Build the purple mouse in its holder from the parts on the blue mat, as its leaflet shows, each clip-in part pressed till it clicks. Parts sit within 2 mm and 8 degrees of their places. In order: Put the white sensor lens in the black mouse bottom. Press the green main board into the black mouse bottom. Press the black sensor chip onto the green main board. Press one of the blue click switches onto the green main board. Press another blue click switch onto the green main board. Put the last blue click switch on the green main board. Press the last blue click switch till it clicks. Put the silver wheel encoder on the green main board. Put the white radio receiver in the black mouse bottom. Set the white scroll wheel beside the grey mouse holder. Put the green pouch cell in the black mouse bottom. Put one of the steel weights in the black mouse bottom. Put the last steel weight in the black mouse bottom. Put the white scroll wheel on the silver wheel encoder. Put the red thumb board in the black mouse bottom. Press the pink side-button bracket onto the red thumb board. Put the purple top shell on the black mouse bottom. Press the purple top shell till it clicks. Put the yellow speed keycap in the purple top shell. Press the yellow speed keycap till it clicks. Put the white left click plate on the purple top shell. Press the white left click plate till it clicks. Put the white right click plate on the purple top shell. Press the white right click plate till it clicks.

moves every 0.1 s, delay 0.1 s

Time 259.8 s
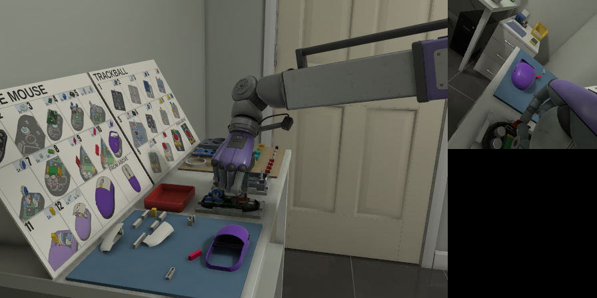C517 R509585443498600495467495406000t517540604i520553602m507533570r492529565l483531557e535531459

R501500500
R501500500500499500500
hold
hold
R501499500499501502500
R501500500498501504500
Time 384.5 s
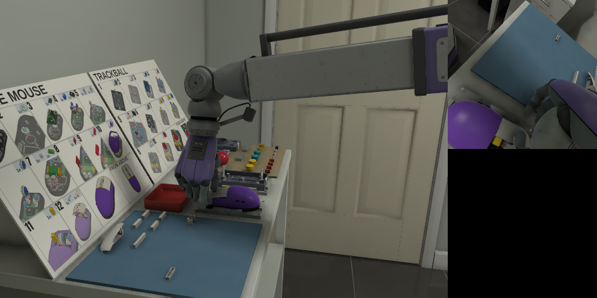C517 R494585445514591540471542414006t517530604i518566605m507536586r492532578l482532570e515524439

R501504500
R501505500
R501506501
R501508501
R501509501t501499502
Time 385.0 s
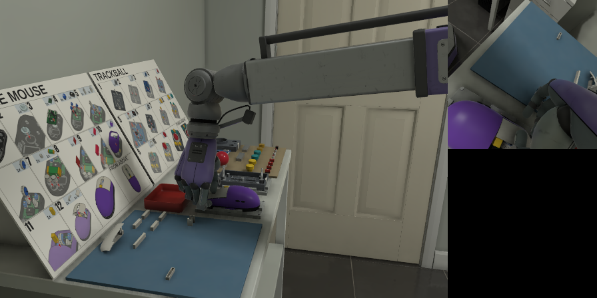C517 R494587445514590540471543414006t517530602i518566605m507536586r492532578l482532570e514525439

R501511501
R502512501t502498504
R501499501t502498505
R501499501
Rt503498505
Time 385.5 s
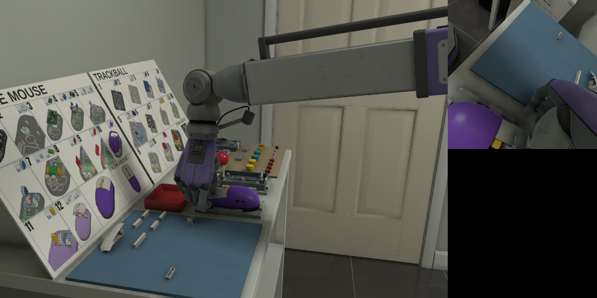C517 R494587445514590541471543414006t517530603i518566605m507536586r492532578l482532570e514525439

hold
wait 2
R503501502
R503499502t502497503
hold
hold
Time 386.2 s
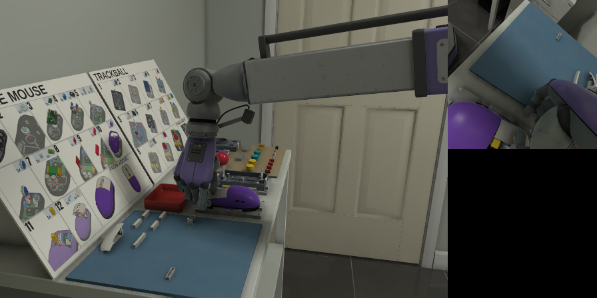C517 R494586445514590540471543414006t517531605i518566605m507536586r492532578l482532570e514525439

Rt502496502
hold
R502498502499501500500t501495501i499501500
R501487501498506501500t501494501
R497476499497512501500
R489475493495519501500t499500499
R480480487494524502500t499503499
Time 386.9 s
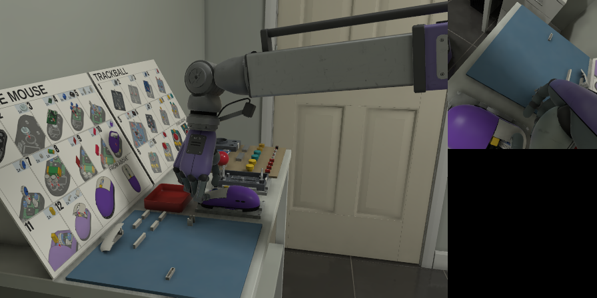C517 R494583445516591538466541416011t519525606i518567605m507537586r492532578l482532570e515521440

R476489484494527503500t499503499
R475495483494527504500
R474498482494527504500t500501499
R473498481494527505500
R474499481495527506500
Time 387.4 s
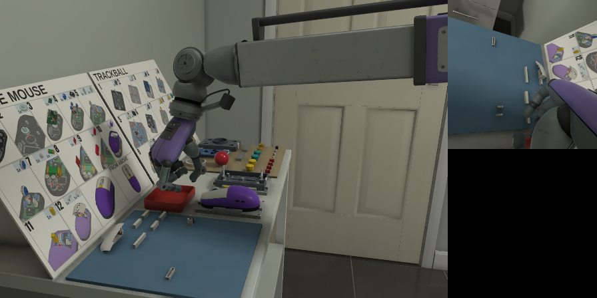C517 R481576436525595516427530439009t518528604i518567605m507537586r492532578l482532570e509517437

R474499482496528506500
R475499482496527507500
R475499481497527507500
R476502481498527507500
R476505481498527508500
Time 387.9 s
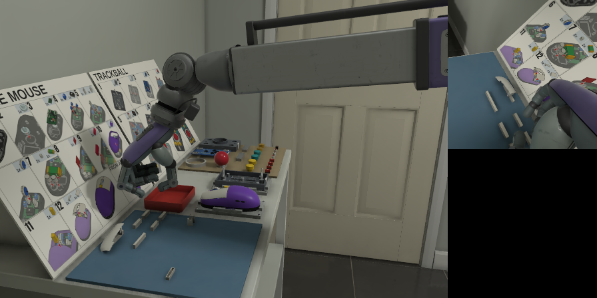C517 R467576425519598497404518480009t518528604i518567605m507537586r492532578l482532570e507519427

R478511482499527508500
R481515484500525508500
R486516488500521507500
R492513492500516505500
R497507496501509503500
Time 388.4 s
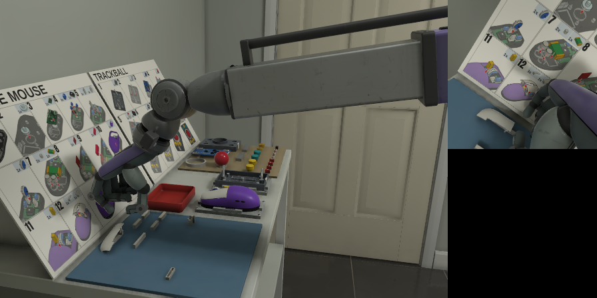C517 R455582416504599489403507525009t518528604i518567605m507537586r492532578l482532570e505526412

R500502499
hold
R501499500500500500500
hold
hold
R502501499501501500500
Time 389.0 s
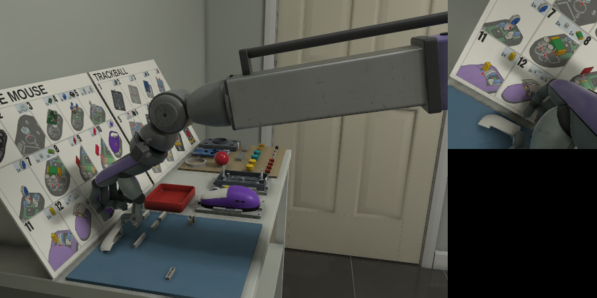C517 R453585415501599490406504533009t518528604i518567605m507537586r492532578l482532570e505529409

R503503498503503499500
R503504498504503498500
R502504499503502499500
R502504500
R502504500
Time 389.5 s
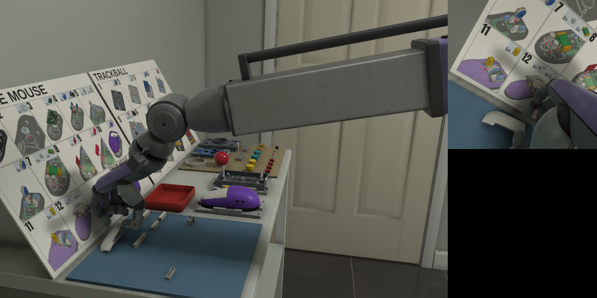C517 R454587415502600494407504536009t518528604i518567605m507537586r492532578l482532570e504530406

R501504500
R500504500
R500504501
R501503501
R501502501
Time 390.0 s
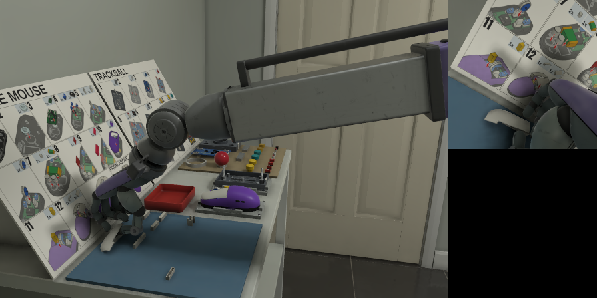C517 R454590415502600494407504536009t518528604i518567605m507537586r492532578l482532570e504533405

R501501500
hold
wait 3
R501498501
hold
hold
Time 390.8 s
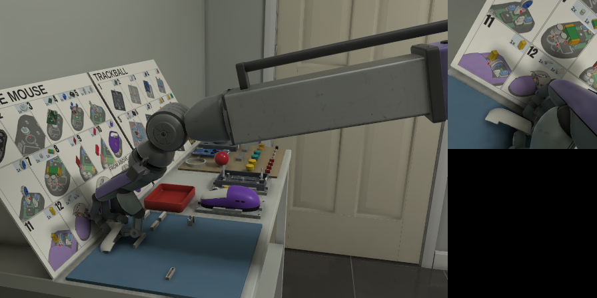C517 R454590415502600494407504536009t518528604i518567605m507537586r492532578l482532570e504534405

Ri500499500
Rt500503500i501496499
Rt500504500i501495499
Rt500504500i501495499
Rt500503500
Rt500499500i500499500
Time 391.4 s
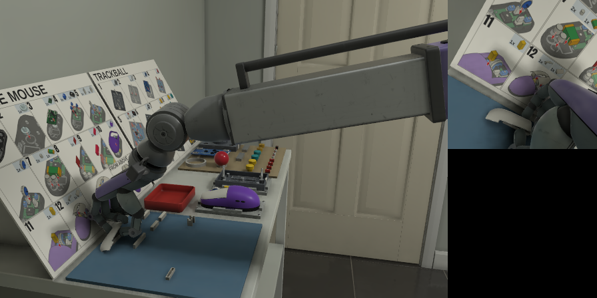C517 R454590415502600494407504536003t518532604i519563605m507537586r492532578l482532570e504534406

Rt500501498i500497498m500499498r500499497l501500498
Rt500503498i500495498m500498496r500499496l502499496
Rm500498496r500499496
Rt500505499i501495498m500498496r500499496l502499496
Rm500498496r500499496l501499496
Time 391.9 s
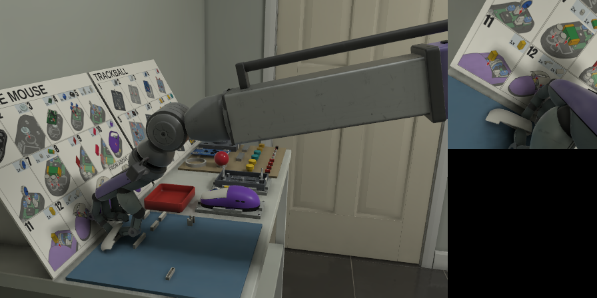C517 R454590415502600494407504536001t518532604i518562604m507535583r492531574l483531567e504534406

Rm500499496r500499496l501499496
Rt501504497m500499496r500499496l501500496
Rm500499496r500499496l501500497
Rm500499496r499499496l501500497
Rm500499496r499499496
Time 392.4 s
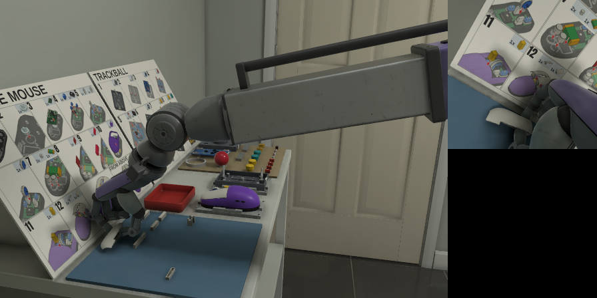C517 R454590415502600494407504536000t518533604i519562604m507533576r492529568l483530560e504534406

Rm500499496r500500496l500501498
hold
Rm500500497r500500497l500501499
hold
R502498501
R502496501
R502495500
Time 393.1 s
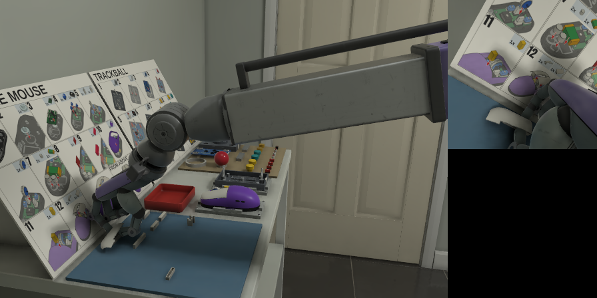C517 R454590415502600494407504536000t518533604i519562604m507532570r492529564l483531557e504534406

R502494500
R502494500
R502494500
R501495500
hold
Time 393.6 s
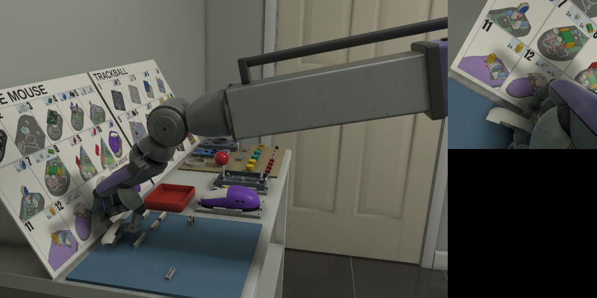C517 R454588414502600494407504536000t518533604i519562604m507532570r492529564l482531557e504532405

R501498501
hold
hold
R502498498
R504498496
R506498493499500500500
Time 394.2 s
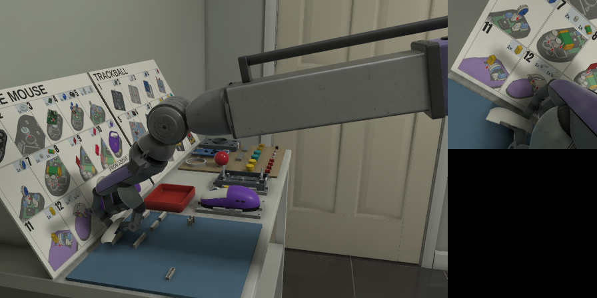C517 R454588414502600494407504536000t518533604i519562604m507532570r492529564l482531557e505531405

R507498490
R507498488499500500500
R508498487498500499500
R509499486498500499500
R510499486498500499500
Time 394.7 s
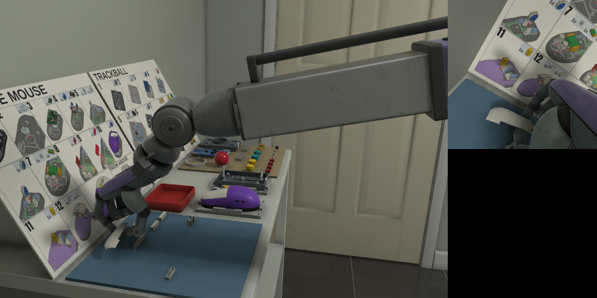C517 R458587408503600492407506536000t518533604i519562604m507532570r492529564l482531557e507531401

R510501486498500500500
R509503486498500500500
R509504487498500499500
R508504489498500499500
R506504492
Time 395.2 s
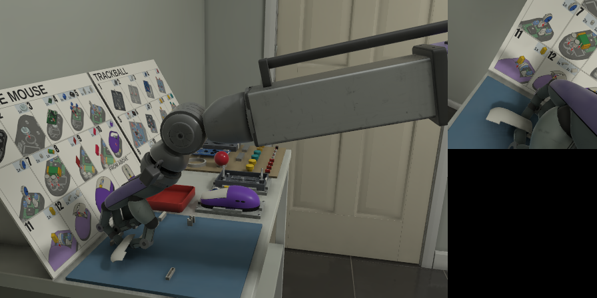C517 R462589401504599489407508536000t518533604i519562604m507532570r492529564l482531557e511531396

R505504494
R503503497
hold
R501499500
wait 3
R501500500
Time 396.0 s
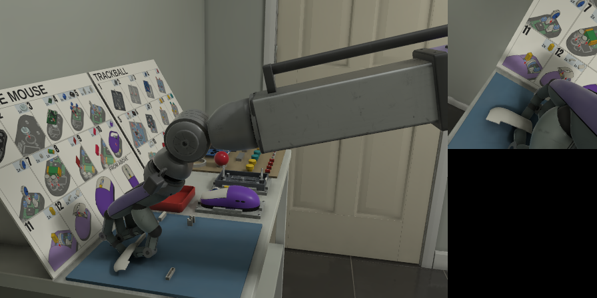C517 R463591398504599488407508536000t518533604i519562604m507532570r492529564l482531557e513533394

R501501500
hold
R501500501t499504497m500501499
R501501501
hold
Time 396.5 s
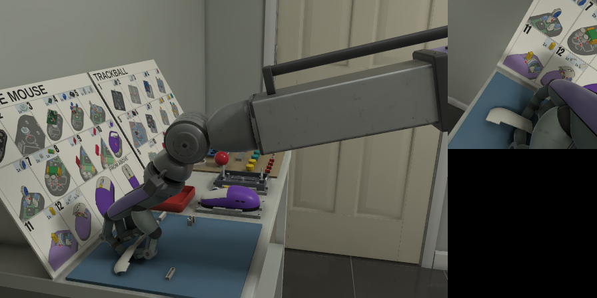C517 R463592398504599488407508536000t518533604i519562604m507532570r492529564l482531557e513534394

R501500500
R501500500
hold
R502500500
R501499500
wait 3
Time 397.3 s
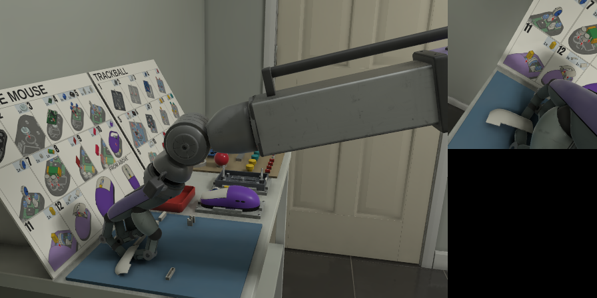C517 R463592398504599488407508536000t517533604i519562604m507533570r492529564l482531557e513534394

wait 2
Rt500502498i500498499
R502499501500501500500t501500500i500499500r500500501
Rt500499500i500501500r500500499
R501499500r500500499
R501498500t500498500i500501500r500500499
R502496500t500498500i500502501
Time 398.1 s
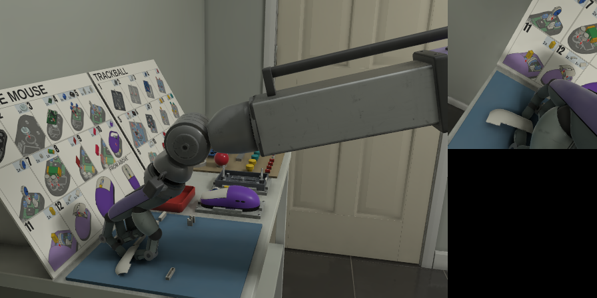C517 R463592398504599488408508537001t517532604i518563604m507533570r492529564l483531557e513534394

R502494501t499495500i499505501
R502492501t500497500i500504501m500500502r500500502l500500502
R501488501i499502500m500501508r500500503l500500506
R501485502m500501511r499501509l500500508
R501489502m499502511l500500507
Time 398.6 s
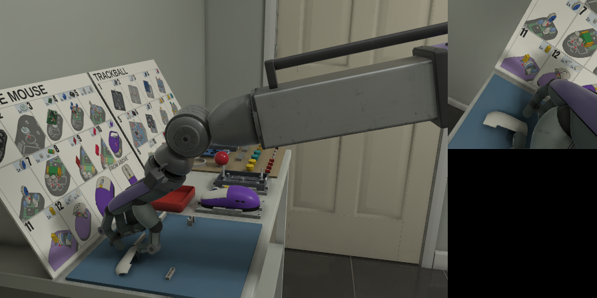C517 R464589398504599488408508537007t517528604i518567605m507533575r492529567l482531560e513532394

Rm499503508r499501504l500501507
Rm500502506r500501503l500501506
R501499500r500501503l500501504
Rm500501502r500501503
R500497500500498495500l500501502
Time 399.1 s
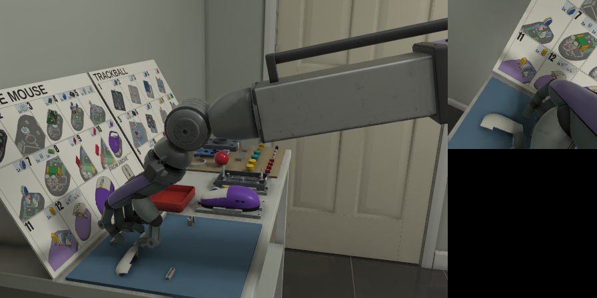C517 R464587399504599488408509537009t517528604i518568605m507535586r492531576l482532569e513530394

R499495500500496489500
R498494500499495486500
R499494500500495485500
R500494500500495485500
R500494499500495485500
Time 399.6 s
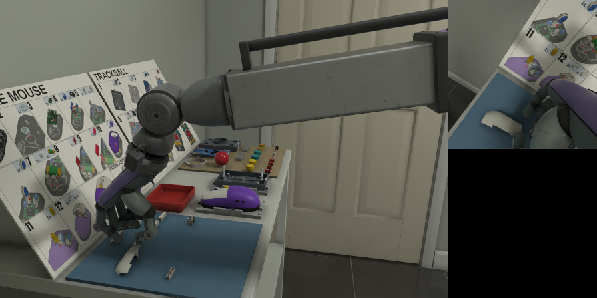C517 R464585399526596489409528530009t517528604i518568605m506536586r492531578l481532570e504525395

R501496498501495485500
R502499498501495486500
R502499498500497491500
hold
hold
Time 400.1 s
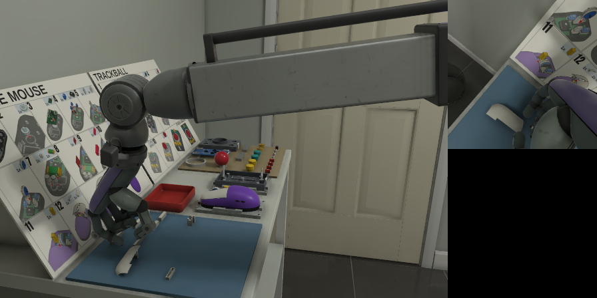C517 R465584398546588492415547524009t517528604i518568605m506536586r492531578l481532570e491523395

hold
R501503498
R500508496501500500500
R500510497
R501509500
R501507501
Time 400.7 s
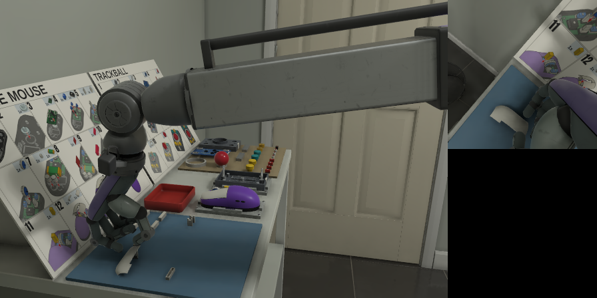C517 R464587396547588493415547525009t517528604i518568605m506536586r492531578l481532570e490525394

R501505501
R501503500
R501502500
hold
hold
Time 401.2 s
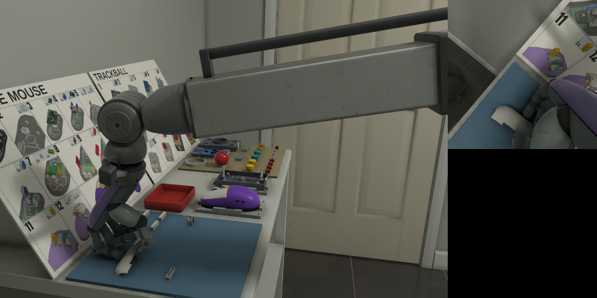C517 R464590397547588493415547525009t517528604i518567605m506536586r492531578l481532570e490528394

Ri500501501
hold
Rt500502500i500499501
R502500500t500505500i500496500
Ri500496500
Rt500499499i501495499
R501500501t501502498i501497498m500500499r500500499l501500500
Rt501504498i501496498m500499497r500499497l501500498
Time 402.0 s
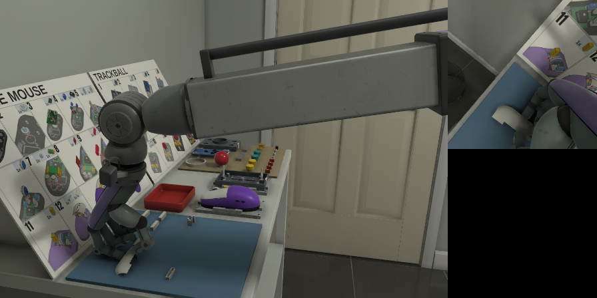C517 R464590396546588493415547525006t517529604i518564605m506536586r492531578l481532570e490528394

Rt500506499m500498496r500499496l502499496
Rm500498496r500499496
Rt500504499m500499496r500499496l501500497
R501496501
R501491501
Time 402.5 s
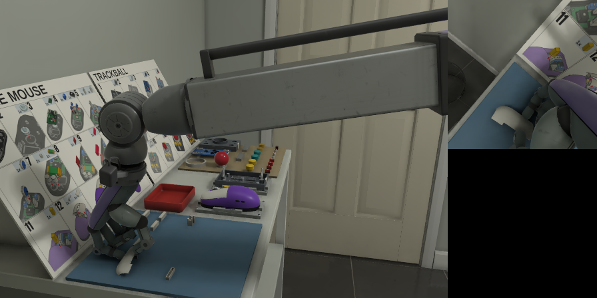C517 R464590396546588493415547525003t517530604i519563605m506534581r492530574l482531566e490528394

R501483501500501501500t500504498i500496498r500500498
R501475500500503501500t501505498m500500499r500500498l501500499
R502467501500509500500t501506498i501495498m500499498r500500497
R502461501499515501500i501494497m500499497r500500497l501500498
R502458502499517501500t500507497i501493497m500499497r500500496l501500498
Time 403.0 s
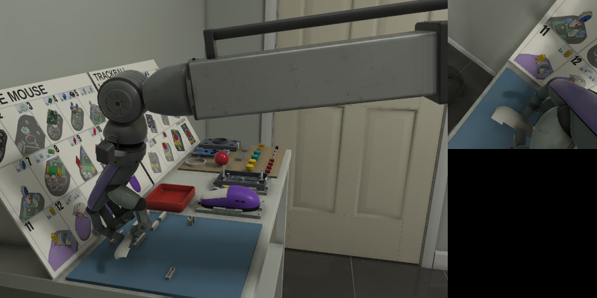C517 R464580397545589490416546530001t518532604i518563604m507534579r492530571l483531564e491520394

R503459504500518501500i501492496m500500497l501500498
R508464512500518501500t500508496i502491496m500500497r500500496l501500498
R514470520500518501500
R519481528500517501500t500510495i502490495m500499497r499500496l501500498
R522492533500517500500
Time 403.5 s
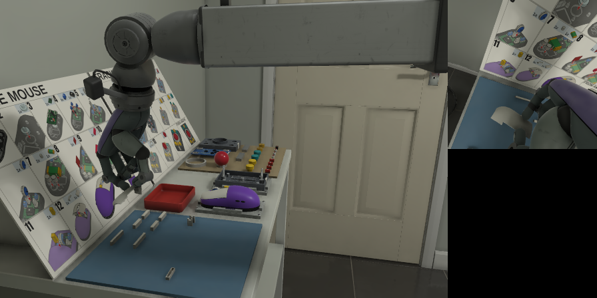C517 R467561401537590476429544555001t518532604i519563605m507533575r492530567l483531560e495503397

R524497535500518500500m500499497r499500497l501500498
R524498535500518501500
R524498535500517501500
R524499536501517501500
R525499536501518501500
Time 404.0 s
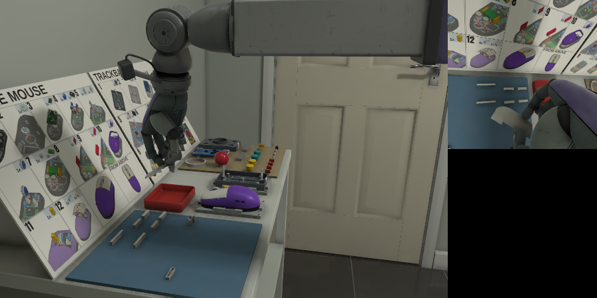C517 R478559418527590465450544575000t518532604i519563605m507532571r492529564l483531557e507501411

R524499535501518501500
R524499535501518500500
R524499535501517500500
R525499535501517501500
R524500534501518501500
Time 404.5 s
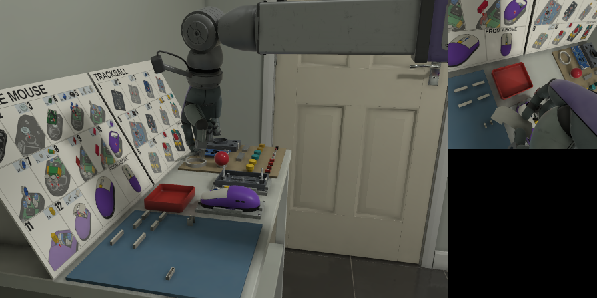C517 R490559437513591460476542588000t518532604i519563605m507532571r492529564l483531557e518501425

R523505533501518500500
R521513530501518500500
R516524521501517500500
R510533511501517500500
R505536504501516500500
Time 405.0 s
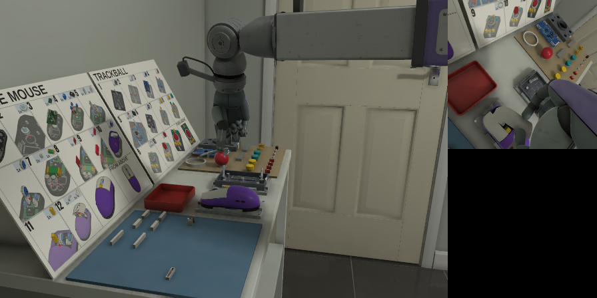C517 R500565453498591459506541591000t518532604i519563605m507532571r492529564l483531557e526507436

R502534501501513501500
R501527500501507501500
R501519500
R501509500
hold
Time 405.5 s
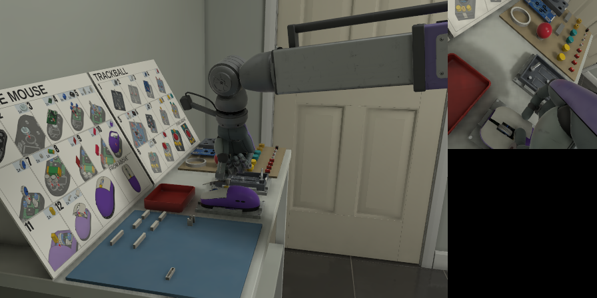C517 R501582454490591461522540589000t518532604i519563605m507532571r492529564l483531557e526520437

hold
hold
R502500499500502500500
R502500498500503500500
hold
hold
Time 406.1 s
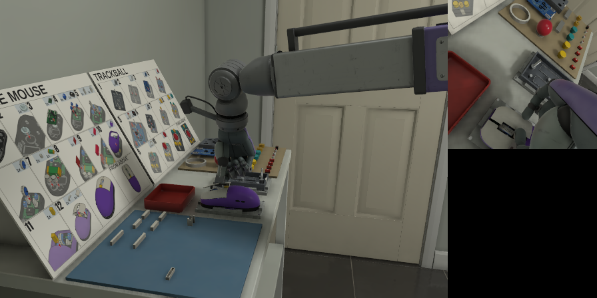C517 R501583453489592461524540588000t518532604i519563605m507532571r492529564l483531557e526521436

hold
R501500500497500500500
R501500501492500501500
R502500501492500502500
R502500501495500501500
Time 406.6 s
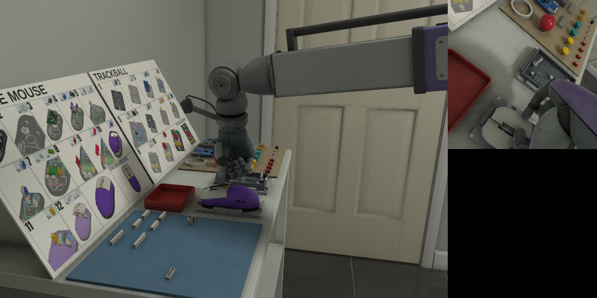C517 R501583453488589455524546585000t518532604i519563605m507532571r492529564l483531557e526521438

R501501500
R501500501
R501499501502500500500
R501499500504500500500
R501500499505500499500
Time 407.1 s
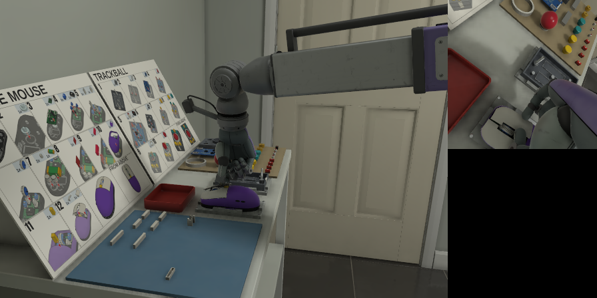C517 R501583453488588455524547585000t518532604i519562605m507532571r492529564l483531557e526522440

R501500499506500499500
R501500499505500499500
Rt500508496i501491495l501500501
Rt500505498i501494497m500501502l501500502
Rt500504498i501495498m500501504r500500502l501500504
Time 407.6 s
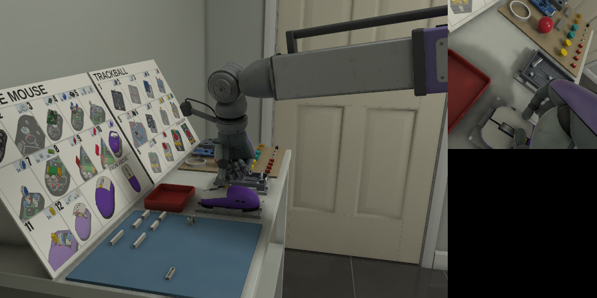C517 R501584453489591461525540588000t518532604i518562605m507532571r492529564l483531557e526522436

Rm500501505r500500504l501500505
Rm500501505r500500504l501500505
hold
R501500500
hold
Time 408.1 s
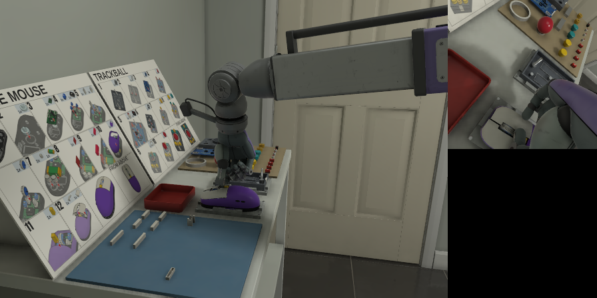C517 R501584453489591461525540588001t518532605i518562605m507534577r492529570l483531562e526522436

hold
Ri501495497m500500502r499500500l500501502
hold
Rt500503498i501496498m500500501
Rt500501500i500499500m500500499r500500499l501500500
Rt500499500i500501500r501500499l501499499
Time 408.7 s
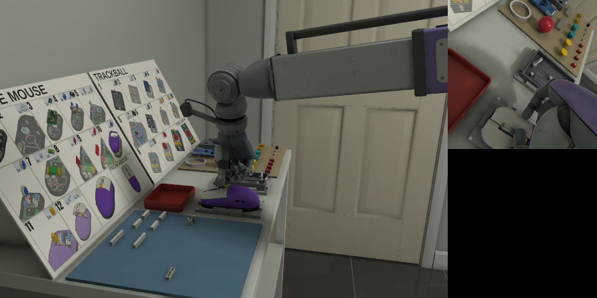C517 R501584453489591461525540588001t518532604i519562605m507533579r491530571l482531563e525523436

hold
Rt500499500i500501500
Rt500498500i500502500
Rt500497500i499503501
Rt500498500m500500501r500500501l500501502
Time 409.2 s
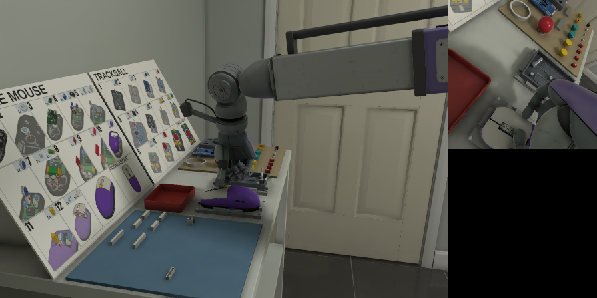C517 R501584453489591461525540588003t518531604i519564605m507534578r492530571l483530562e525523436

Rm500501505r499501503l500501504
R501496500t500501500i500500499m500502506l500501505
R501495500m499502506r499501503l500501506
R499497504r500501503l500500504
R497500509499500500500m500501503r500501502l500501502
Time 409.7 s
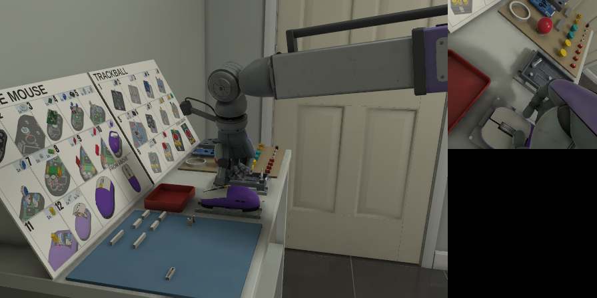C517 R501583453489591461525540588006t518529604i518566605m507535584r491531575l482531567e525522436

R496503511498501501500r500500502l500501502
R497505510
R499505506
R500503503
hold
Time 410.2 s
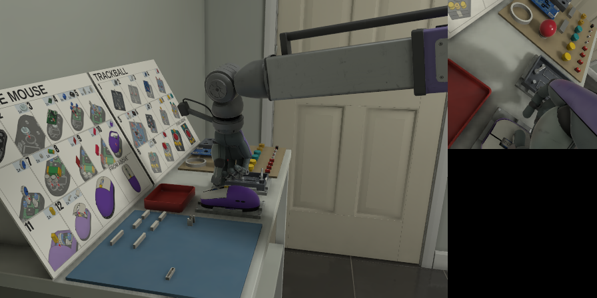C517 R499585457488591459525542587006t518530604i518566605m507536587r491531578l482532570e524524441

hold
Rt499500499
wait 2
R501501500
R501504500
R501505500
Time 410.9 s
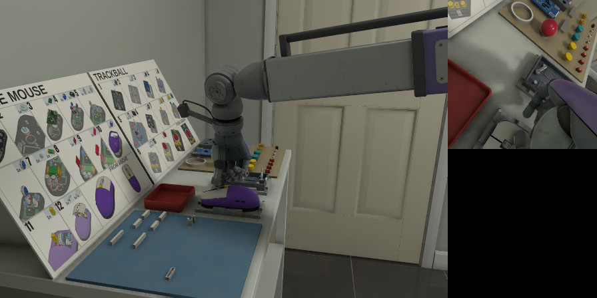C517 R499586458488591460525542587006t517530603i518566605m507536587r491531579l482532570e523524441

R501507500t501500501
R501509500t500500502
R501511499t500499503
R501512499t499499504
R500500500
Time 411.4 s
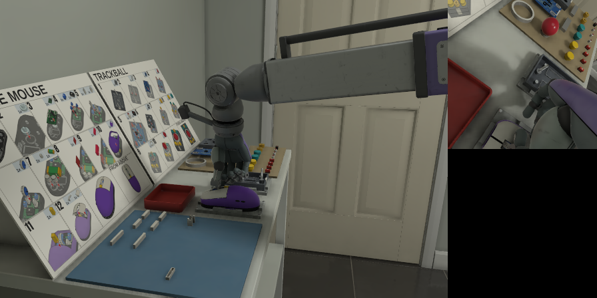C517 R499587458488590459525543587006t518530601i518566605m507536587r491531579l482532570e523525442

Rt499499505
hold
Rt499498503
hold
Rt499498503
R502501498
R502500498
R502500498t499497503
